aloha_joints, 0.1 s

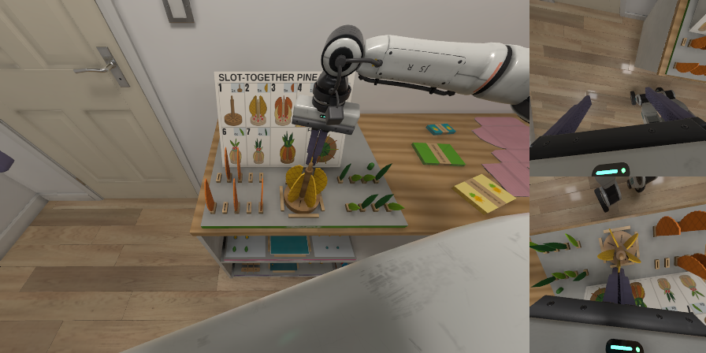R joints 94 55 -92 109 -87 91 -90, 436 -253 154, 0 0 -100, 58 81 0, 2. L joints -27 130 37 94 125 -91 26, 435 357 330, 0 0 -100, 0 -100 0, 128. Torso joints 369. Base. Head -18 52. Camera 141 -23 531, 58 -19 -79, -31 -95 0
[-0.464, 2.266, 0.644, 1.635, 2.183, -1.588, 0.448, 1.00, 1.647, 0.961, -1.602, 1.906, -1.521, 1.587, -1.579, 0.01, 0.369, 0.000, 0.000, 0.000, -0.313, 0.911]

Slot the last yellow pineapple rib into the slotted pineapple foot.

[-0.464, 2.266, 0.644, 1.635, 2.183, -1.588, 0.448, 1.00, 1.639, 0.961, -1.605, 1.910, -1.528, 1.579, -1.575, 0.00, 0.369, 0.000, 0.000, 0.000, -0.313, 0.911]
